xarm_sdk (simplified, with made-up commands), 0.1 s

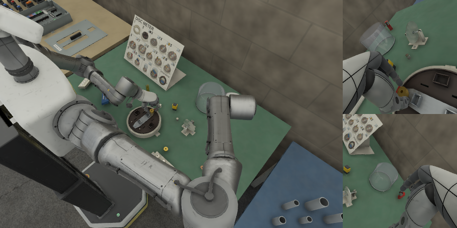R 524 -440 312, 0 0 -100, 87 50 0, 54, tips 11 2 134, 16 99 135, 7 47 80, -11 43 71. L 429 -82 69, -1 0 -100, -79 62 0, 15, tips 15 -29 134, 16 -73 136, 7 -47 80, -11 -43 72. Base. Camera 28 -598 1044, 40 36 -84, 68 -73 1
right.set_servo_cartesian([523.8, -440.2, 311.7, -180.0, -0.3, 120.1])
right.set_gripper_position(445)
right.move_thumb(10.7, 2.4, 133.6)
right.move_index(16.4, 99.2, 135.4)
right.move_middle(6.9, 46.7, 80.2)
right.move_ring(-10.8, 43.4, 70.9)
left.set_servo_cartesian([429.2, -81.7, 68.7, 179.8, -0.4, -128.0])
left.set_gripper_position(122)
left.move_thumb(15.0, -28.9, 134.2)
left.move_index(16.1, -72.5, 135.9)
left.move_middle(7.0, -47.4, 80.2)
left.move_ring(-10.8, -43.3, 71.6)
base.move(0.0, 0.0, 0.0)

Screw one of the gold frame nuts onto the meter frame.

right.set_servo_cartesian([525.1, -438.8, 311.7, -179.9, -0.2, 120.1])
right.set_gripper_position(447)
right.move_thumb(10.7, 2.3, 133.6)
right.move_index(16.4, 99.3, 135.4)
right.move_middle(6.9, 47.1, 80.0)
right.move_ring(-10.8, 43.5, 70.3)
left.set_servo_cartesian([429.9, -80.5, 67.7, 180.1, 0.1, -127.7])
left.set_gripper_position(124)
left.move_thumb(14.7, -28.7, 134.2)
left.move_index(15.9, -72.4, 135.9)
left.move_middle(7.0, -47.5, 80.3)
left.move_ring(-10.8, -43.3, 71.7)
